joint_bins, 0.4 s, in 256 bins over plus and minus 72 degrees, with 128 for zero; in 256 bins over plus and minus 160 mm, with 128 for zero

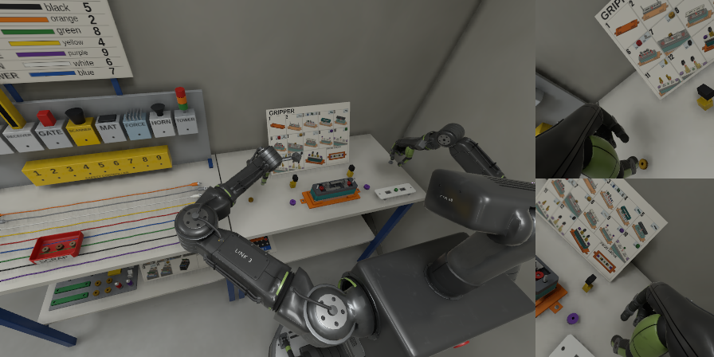R joints 61 69 -40 100 74 -78 15, 510 -382 178, -1 1 -100, 99 16 -1, 13, tips 15 27 124, 15 66 125, 7 44 74, -10 40 66, -21 39 59. L joints 96 45 -93 99 63 -70 60, 570 187 140, 0 0 -100, -100 0 0, 12, tips 15 -28 124, 15 -66 125, 6 -43 74, -10 -40 66, -21 -39 59. Torso joints 351. Base. Camera -38 390 815, 65 -24 -72, -28 -96 7

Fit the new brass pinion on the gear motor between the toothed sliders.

128 128 128 128 128 129 128 35 128 128 128 128 128 128 128 128 128 128 128 128 128 128 128 119 134 123 125 121 141 125 32 128 128 128 128 128 128 128 128 128 128 128 128 128 128 128 130 128 128 128
